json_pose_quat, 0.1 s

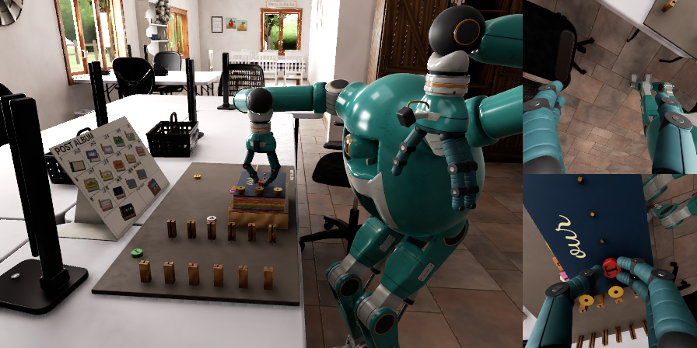R 424 -88 880, -3 1 -100, -77 64 3, 17, tips 0 -17 145, 12 18 147, -12 17 146. L 319 424 1053, 0 0 -100, 0 -100 0, 126, tips 0 75 145, 12 -74 147, -12 -74 147. Base. Camera 776 847 1275, -33 -88 -35, -94 35 1
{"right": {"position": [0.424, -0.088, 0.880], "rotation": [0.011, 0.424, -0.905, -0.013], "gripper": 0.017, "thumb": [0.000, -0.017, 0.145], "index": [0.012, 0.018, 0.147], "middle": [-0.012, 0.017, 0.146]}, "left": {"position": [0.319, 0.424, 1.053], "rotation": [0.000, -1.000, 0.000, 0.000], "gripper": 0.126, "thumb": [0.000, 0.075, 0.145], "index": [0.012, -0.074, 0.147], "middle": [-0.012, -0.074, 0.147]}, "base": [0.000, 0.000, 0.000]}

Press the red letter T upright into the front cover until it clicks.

{"right": {"rotation": [0.012, 0.424, -0.906, -0.013], "gripper": 0.002, "thumb": [0.000, 0.007, 0.133], "index": [0.012, -0.004, 0.137], "middle": [-0.012, -0.002, 0.138]}}
